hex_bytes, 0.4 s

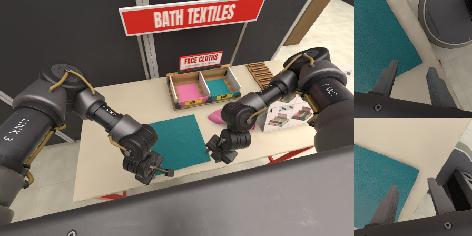R 158 654 207, -15 99 3, 73 14 -67, 47. L -88 655 145, 12 99 10, -49 15 -86, 46. Base. Head -12 58. Camera 721, 0 85 53, 100 0 0

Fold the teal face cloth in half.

7F280D7E17FE88160993C7E283F7D57F778D82E956800800800800800
